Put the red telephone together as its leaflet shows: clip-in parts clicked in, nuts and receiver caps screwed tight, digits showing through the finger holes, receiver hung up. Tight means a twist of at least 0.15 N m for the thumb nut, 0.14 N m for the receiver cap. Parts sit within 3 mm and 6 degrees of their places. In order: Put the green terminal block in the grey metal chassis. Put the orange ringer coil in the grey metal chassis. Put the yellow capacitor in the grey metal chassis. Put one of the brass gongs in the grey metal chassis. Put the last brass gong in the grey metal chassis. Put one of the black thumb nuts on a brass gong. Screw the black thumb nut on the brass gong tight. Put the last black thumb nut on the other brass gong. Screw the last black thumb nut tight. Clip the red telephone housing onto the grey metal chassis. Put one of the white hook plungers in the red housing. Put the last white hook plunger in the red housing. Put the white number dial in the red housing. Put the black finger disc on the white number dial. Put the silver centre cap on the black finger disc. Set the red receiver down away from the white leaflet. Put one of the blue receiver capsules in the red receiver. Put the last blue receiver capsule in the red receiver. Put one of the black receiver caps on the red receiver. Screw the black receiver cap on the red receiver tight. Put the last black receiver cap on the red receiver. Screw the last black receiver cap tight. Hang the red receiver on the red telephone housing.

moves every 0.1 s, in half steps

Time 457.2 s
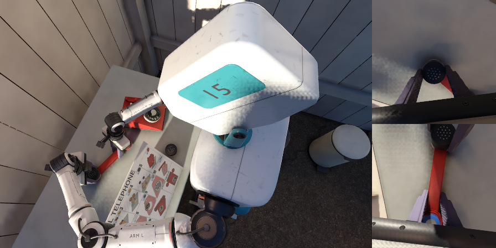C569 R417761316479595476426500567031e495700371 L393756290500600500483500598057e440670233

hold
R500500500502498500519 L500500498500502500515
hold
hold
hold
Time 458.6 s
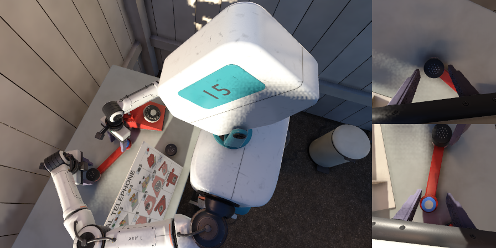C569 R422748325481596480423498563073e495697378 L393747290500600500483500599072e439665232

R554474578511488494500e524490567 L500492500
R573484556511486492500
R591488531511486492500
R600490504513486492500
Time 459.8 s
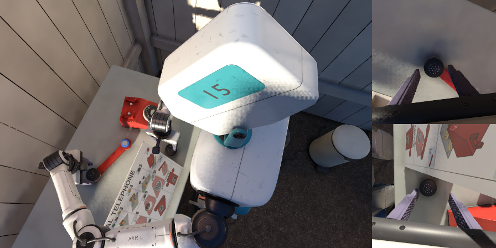C569 R477744321498600499407499537077e498689394 L393747290500600500483500599072e439665232

R534546486503494495500e499506492
R513532494e503510495
R504512497e502504500
hold
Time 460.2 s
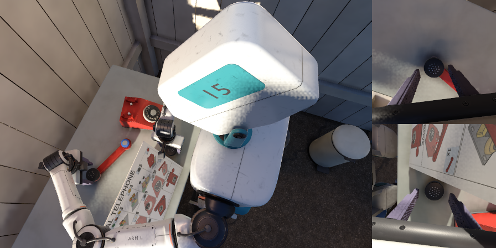C569 R482751320500600500406500535077e498689393 L393747290500600500483500599072e439665232

hold
R498522500
R496544503
R498544502
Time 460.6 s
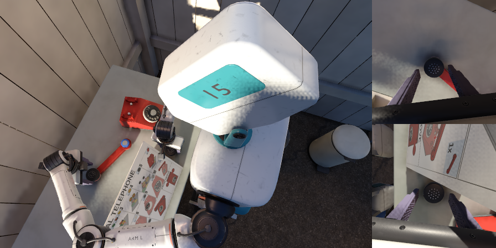C569 R482757320500600500406500535077e499691393 L393747290500600500483500599072e439665232

R500534500
R500526498
R500520500
R500510500
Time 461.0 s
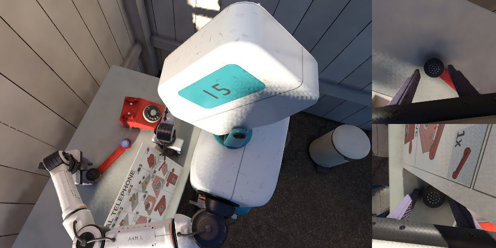C569 R482762320500600500406500535077e500694392 L393747290500600500483500599072e439665232

hold
R500500500
R500500500498500500460
R500500500500500500460
R500500500500500500460
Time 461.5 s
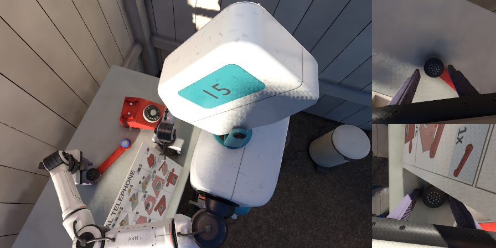C569 R482762320500600500406500535071e501694393 L393747290500600500483500599072e439665232

R500500500500500500460
R500500500500500500490
R500500500500500500490
R500500500500500500490
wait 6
L503498504500482500479
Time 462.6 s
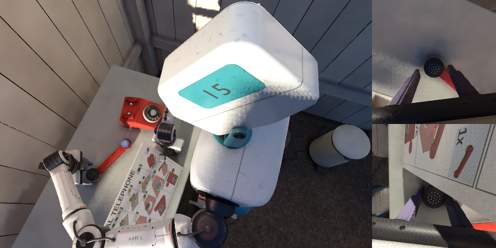C569 R482762320500600500406500535057e501694393 L393747290500600500482500598072e439665232

L505496505502462498500
L508494509503448495500
L508496509503438495500
L508496509503434495500
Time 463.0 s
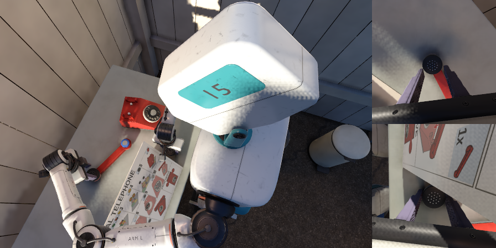C569 R482762320500600500406500535057e501694393 L395746292502600503443499582051e439665232

L507496507503434493500
L507496507501434494500
R498494500 L507496507501434494500
R499470504500496500500 L508496509501434492500
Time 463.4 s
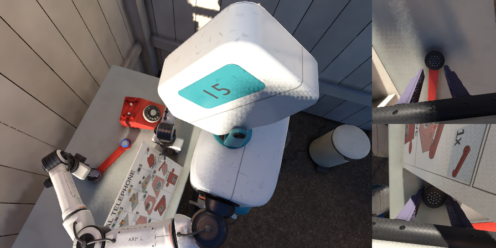C569 R482761320500600500406500535057e501694393 L397745293505600506411502545051e439665231

R496444513500490500500 L505496507501434492500
R489436539500480500500 L505498507501434492500
R479440565500470500500 L507498507501434492500
R473452574500464500500 L505496507501434492500
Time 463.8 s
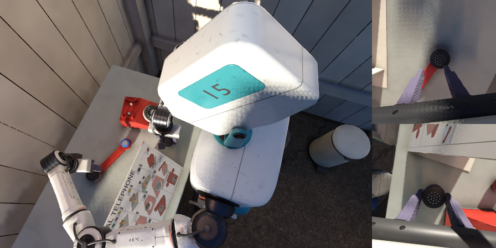C569 R479749328499600499402500521057e501685400 L398745294508599509400507502051e439666231

R468462569502464500500 L506496509498434490500
R455468553502464500500 L507498507498434488500
R439472535500462500500 L507500507498434488500
R431476514500462500500 L505500505498434488500
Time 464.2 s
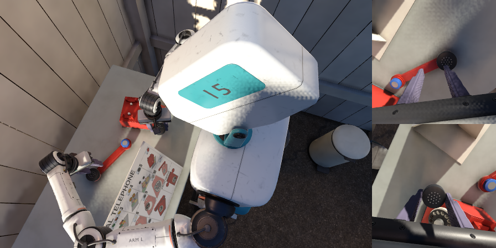C569 R467741340500600499401500489057e503677407 L399744296511599512416516448051e439666231

R431478498502464500500 L505500507496436489500
R430482486502464502500 L505498507496436487500
R429484480500464502500 L508498509496434487500
R430486474498464502500 L507500507496434487500
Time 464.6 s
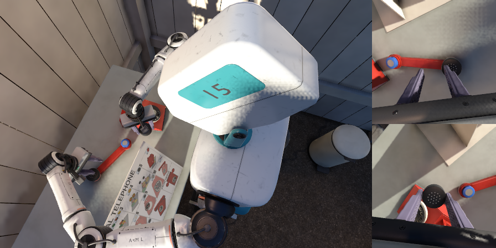C569 R452737337501600500407501462057e495673400 L401744298514598515453520414051e439667231

R428486472498464502500 L507502507496436487500
R425492469500462502500 L505504507493436485500
R423502467500462502500 L505504507493436485500e498496502
R423524469500464502500 L505504507493436485500
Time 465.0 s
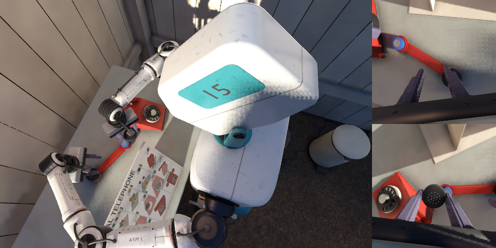C569 R435737330501600500422501438057e487670387 L402744299516597518501518402051e439667231

R428544470500466502500 L505504505493436483500
R452560480500474502500 L505508505493436483500
R478564492498484502500e498520476 L505510503493436483500
R494542499 L503510504491436483500
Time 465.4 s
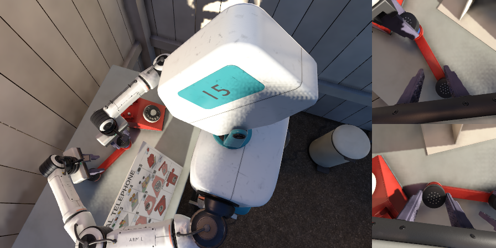C569 R427749327501600500433500426057e483673375 L403746300519596522549510414051e440668231

R500514500500498502500 L503512504491440483500
L502520502493454485500
L500526500496468491500
L500520500497484496500
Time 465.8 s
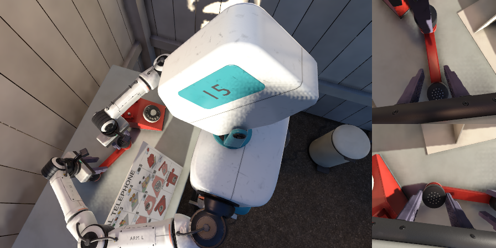C569 R427749326500600500433500425057e483673375 L403751301521595524574500433051e440670232

hold
L500500500500500500500
hold
L500502500
L500518500500502500500
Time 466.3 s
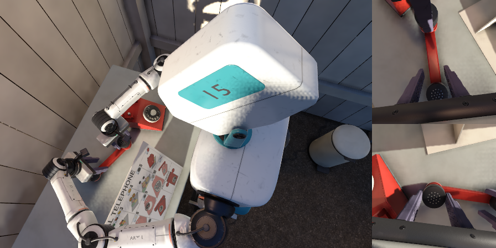C569 R427749326500600500433500425057e483673375 L403752301521595524575500433051e440670232

L500534500
L500538502
L500532502
L500526500500500500500
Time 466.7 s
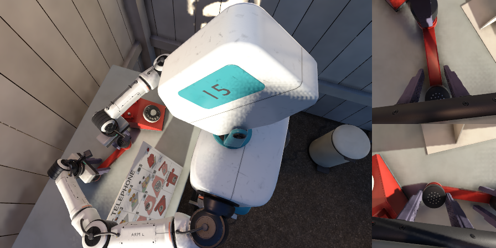C569 R427749326500600500433500425057e483673375 L403759301521595523574500433051e441674234

L500520498
L500510500
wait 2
L500500500500500500460
L498500500500500500460
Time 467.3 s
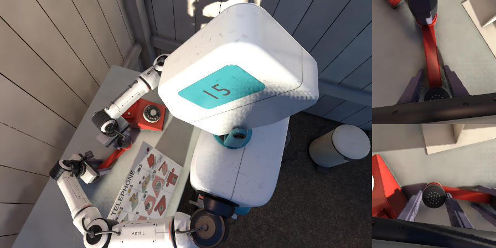C569 R427749326500600500433500425057e483673375 L403761301521595523574500433051e441675235

L500500500500500500460
hold
L500500498500500500469
hold
hold
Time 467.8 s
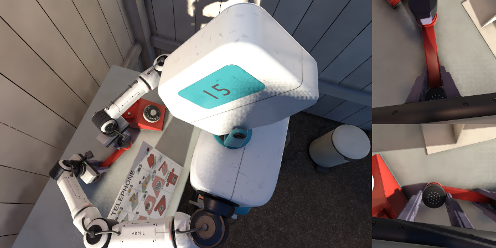C569 R427749326500600500433500425057e483673375 L403761301521595523574500433031e441675235

hold
R500506500
R500514500
R500520500
R500522500
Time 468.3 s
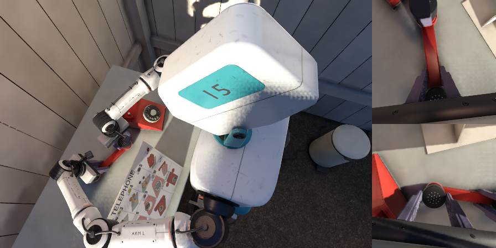C569 R427752327500600500433500425057e483675375 L403761301521595523574500433031e441675235

R500520500
R500516500
hold
hold
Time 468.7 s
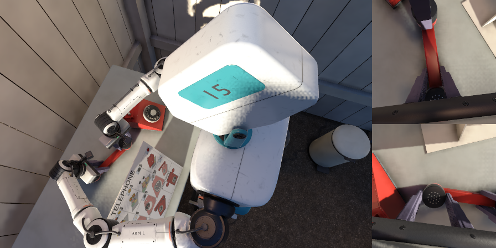C569 R427755326500600500433500425057e484676374 L403761301521595523574500433031e441675235

R500502500500544498500
R500502500500588500500
R502502500500602500500
R502502500500604500500
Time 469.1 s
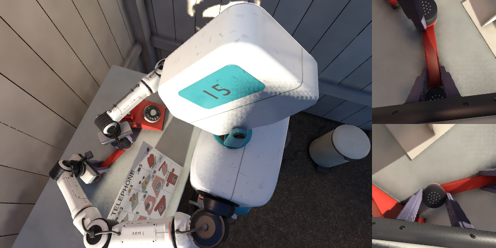C569 R427755326500600500405500468057e484678374 L403761301521595524574500433031e441675235

R500502500500604500500e502506498
R500502500500602498500
R500502500500602500500
R500502500500604500500
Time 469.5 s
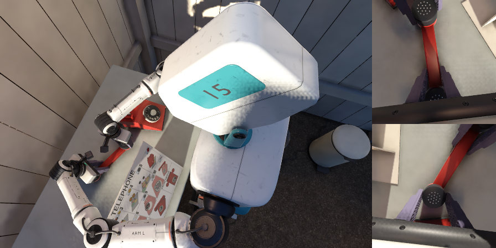C569 R427755326500600500410500544057e485680374 L403761301521595523574500433031e441675235

R500502500500604500500
R500502500500604500500e504508499
R500502500500604500500
R500502500500602500500
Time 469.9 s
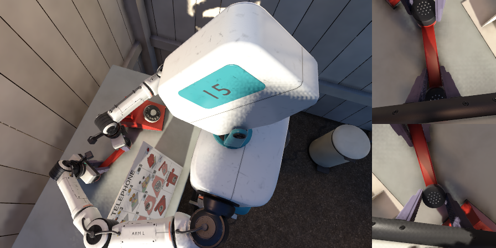C569 R427755326500600500468500595057e485682373 L403761301521595524574500433031e441675235

R500502500500602500500
R500502500500604500500e504510497
R500502500500604500500
R500502500500604500500
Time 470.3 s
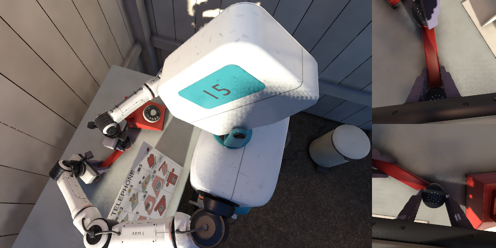C569 R427755326500600500544500590057e486685372 L403761301521595524574500433031e441675235

R500502500500604500500
R500502500500602500500
R500502500500602500500e505512495
R500502500500604500500
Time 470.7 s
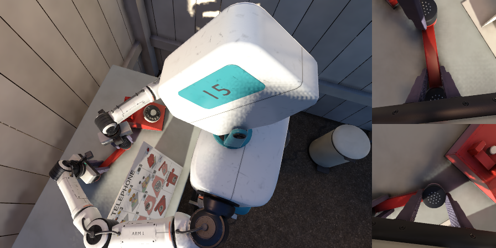C569 R427755326500600500594500533057e488688371 L403761301521595524574500433031e441675235

R500502500500604500500
R500502500500602500500
R500502500500602500500e506512491
R500502500500596500500
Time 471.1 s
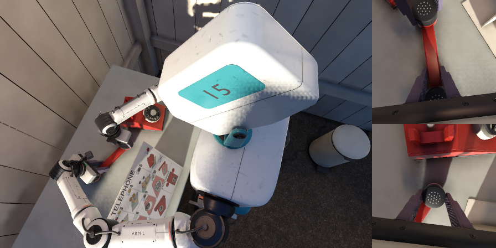C569 R427755326500600500590500457057e489692369 L403761301521595524574500433031e441675235

R500502500500560500500
R500502500500522500500
hold
hold
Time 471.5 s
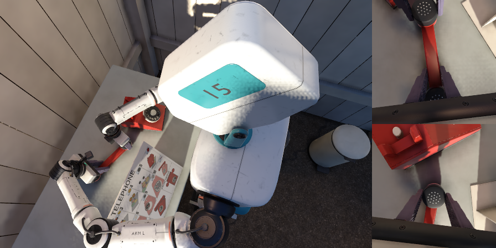C569 R427755326500600500575500434057e490693368 L403761301521595524574500433031e441675235

R500502500500498500511
hold
hold
hold
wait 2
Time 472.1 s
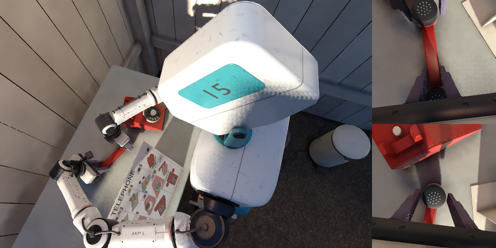C569 R427756326500600500576500434068e490693368 L403761301521595524574500433031e441675235

hold
hold
R500500500500494500500
R500500502500454500500
R500500502500412500500
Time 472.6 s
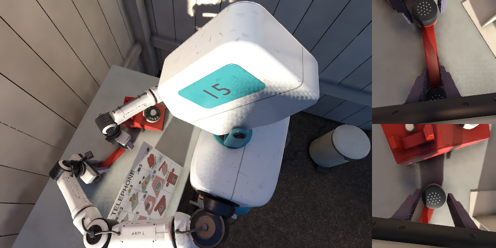C569 R427756327500600500589500454068e489692368 L403761301521595524574500433031e441675235

R500498500500394500500e490480514
R500498498500392500500
R500500500500392500500
R500500500498392498500
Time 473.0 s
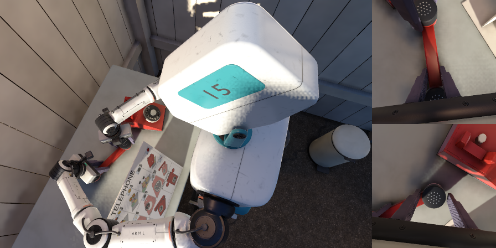C569 R427755326500600500594500534068e488689371 L403761301521595524574500433031e441675235

R500500500500390498500
R500500500500390500500e494480509
R502500500500390500500
R500500502500392500500
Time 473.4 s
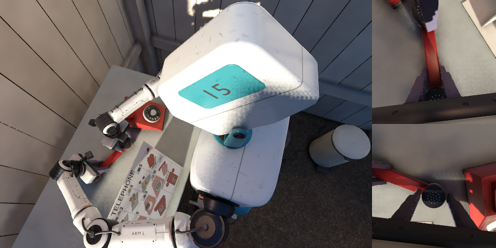C569 R427755326500600500538500592068e486685372 L403761301521595524574500433031e441675235

R500500500498392500500
R500500500498390500500
R500500500500390500500e495482505
R500500500500392500500
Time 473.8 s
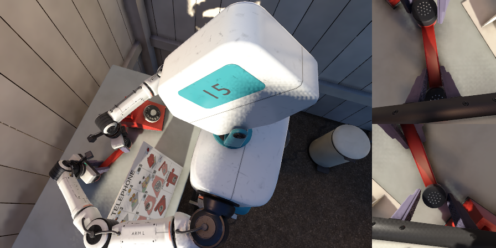C569 R427755326500600500458500591068e486683373 L403761301521595524574500433031e441675235

R498500500500392500500
R500500500500390500500
R500500500500390500500
R500500500500392500500
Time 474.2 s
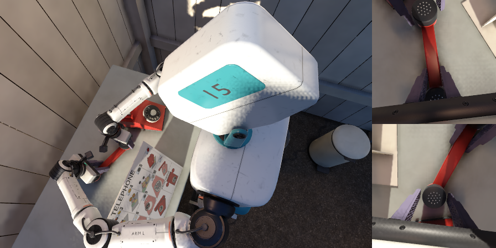C569 R427756327501600500405501530068e485680373 L403761301521595524574500433031e441675235

R500500500500392500500e497484505
R500500500498390500500
R500500500498390500500
R500500500500392502500
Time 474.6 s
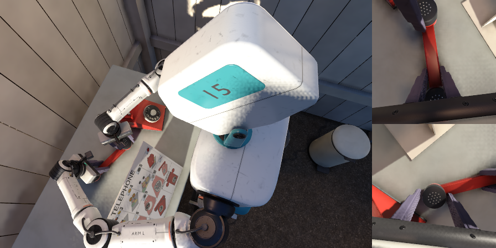C569 R427756327501600500413500450068e484678374 L403761301521595524574500433031e441675235

R500500500500392502500
R500500500500390500500e496486501
R500500500500390500500
R500498500500390500500
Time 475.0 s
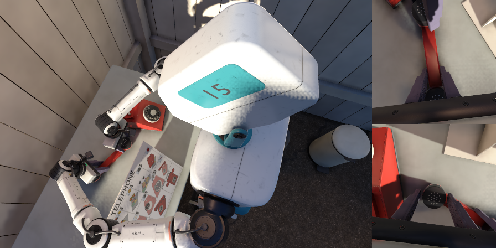C569 R427755327500600500478500402068e484676374 L403761301521595524574500433031e441675235

R500500500498392500500
R498500500498400500500
R500500500500436500500
hold
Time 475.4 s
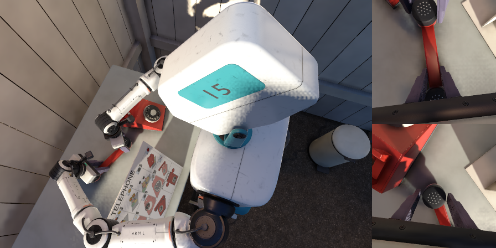C569 R427755327500600500535500406068e483675375 L403761301521595524574500433031e441675235

hold
R500500500500500500486
hold
hold
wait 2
